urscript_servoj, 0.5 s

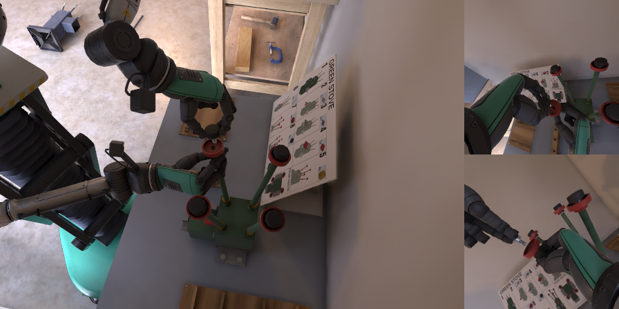R joints 18 1 -59 74 74 23 24, 455 222 343, 29 96 -2, 94 -28 18, 0, tips 16 44 122, 24 49 125, 5 41 118, -10 43 56, -22 42 51. L joints 117 51 -126 128 56 -87 136, 437 216 427, 18 -7 -98, -60 -80 -5, 20, tips 16 -30 124, 24 -65 125, 7 -65 125, -10 -43 56, -22 -42 51. Torso joints 448. Base. Camera 633 -29 883, -26 42 -87, 84 55 2
servoj([0.3137, 0.0136, -1.0322, 1.2947, 1.2848, 0.3992, 0.4134]) # right
rq_move(255) # right
set_thumb([0.016, 0.044, 0.122]) # right
set_index([0.024, 0.049, 0.125]) # right
set_middle([0.005, 0.041, 0.118]) # right
set_ring([-0.010, 0.043, 0.056]) # right
set_little([-0.022, 0.042, 0.051]) # right
servoj([2.0422, 0.8851, -2.2072, 2.2362, 0.9832, -1.5125, 2.3776]) # left
rq_move(201) # left
set_thumb([0.016, -0.030, 0.124]) # left
set_index([0.024, -0.065, 0.125]) # left
set_middle([0.007, -0.065, 0.125]) # left
set_ring([-0.010, -0.043, 0.056]) # left
set_little([-0.022, -0.042, 0.051]) # left
set_torso([0.448])
set_base([0.000, 0.000, 0.0000])

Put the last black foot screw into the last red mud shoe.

servoj([0.3093, 0.0345, -1.0358, 1.3112, 1.2789, 0.4072, 0.4229]) # right
set_thumb([0.020, 0.073, 0.107]) # right
set_index([0.014, 0.022, 0.109]) # right
set_middle([0.005, 0.036, 0.114]) # right
set_ring([-0.010, 0.044, 0.055]) # right
set_little([-0.021, 0.042, 0.051]) # right
servoj([1.9668, 0.8711, -2.1586, 2.2252, 0.9551, -1.5443, 2.3883]) # left
rq_move(242) # left
set_thumb([0.019, -0.065, 0.108]) # left
set_index([0.021, -0.046, 0.118]) # left
set_middle([0.006, -0.049, 0.118]) # left
set_little([-0.021, -0.041, 0.052]) # left
set_torso([0.449])
set_base([0.000, 0.000, -0.0003])
